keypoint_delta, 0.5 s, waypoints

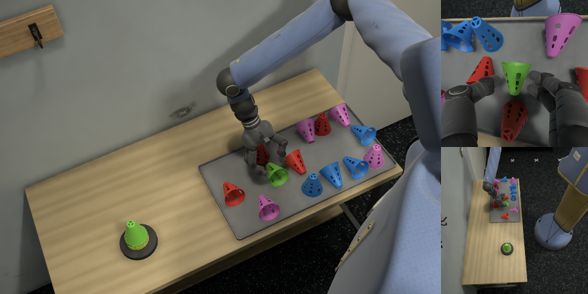R 57 1499 1032, 33 91 -27, -87 18 -47, 54, tips 0 -39 177, 15 38 178, -15 37 178. Base. Camera 1570, -6 80 59, 100 8 0

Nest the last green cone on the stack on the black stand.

R502530499497502502497502502t500500500i500499500m500499500 B500500500
